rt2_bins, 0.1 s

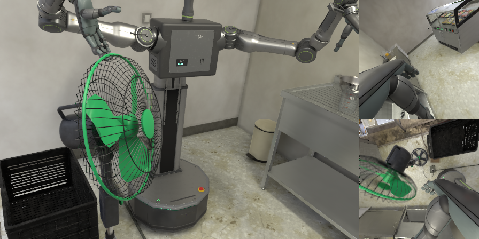R 546 -518 1379, 62 74 -26, -18 -18 -97, 114, tips 18 -28 138, 25 140 139, 5 141 139, -15 141 134, -33 137 112. L 688 495 1333, 0 0 -100, -100 0 0, 114, tips 18 13 147, 25 -124 148, 5 -124 149, -15 -125 145, -33 -123 122. Camera 1526 -752 1567, -80 41 -44, 42 90 8

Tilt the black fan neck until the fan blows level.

0 133 129 129 152 131 126 0 128 128 128 128 128 128 128 128 128 128 128 128 128 128 128 128 128 128 128 128 128 0 128 128 128 128 128 128 128 128 128 128 128 128 128 128 128
